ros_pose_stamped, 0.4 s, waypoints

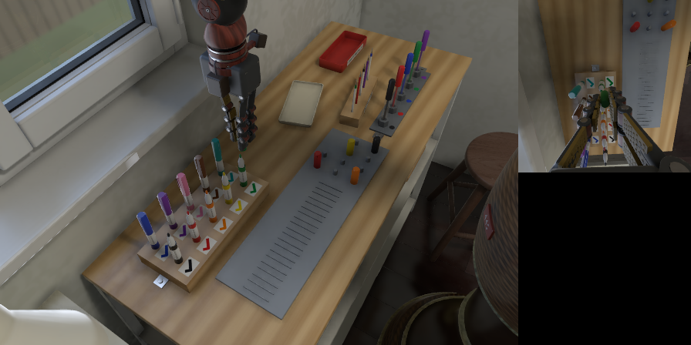R 665 -79 193, -2 0 -100, -94 35 1, 15. Camera 463 476 755, 19 -63 -76, -97 -23 -6
pose: {position: {x: 0.6646, y: -0.0791, z: 0.1934}, orientation: {x: 0.570, y: -0.822, z: -0.004, w: 0.007}}
gripper: {position: 0.0148}

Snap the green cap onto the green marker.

pose: {position: {x: 0.6697, y: -0.0760, z: 0.1934}, orientation: {x: 0.570, y: -0.822, z: -0.003, w: 0.002}}
gripper: {position: 0.0003}
